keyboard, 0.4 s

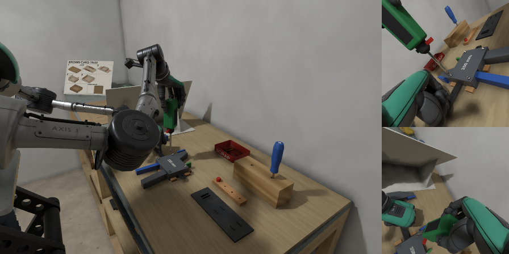R -80 262 785, 5 100 -1, 42 -1 91, 36, tips 14 20 124, 22 70 125, 4 71 125, -13 70 121, -27 66 109. L -132 467 818, 27 96 -2, -96 28 10, 0, tips 21 -44 80, 17 -51 125, 7 -43 74, -10 -40 66, -23 -38 59. Base. Camera 508, 0 40 92, 100 0 0

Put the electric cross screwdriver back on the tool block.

R> d2 f6 w1 e2 l2 x15 thumb 1 -1 0
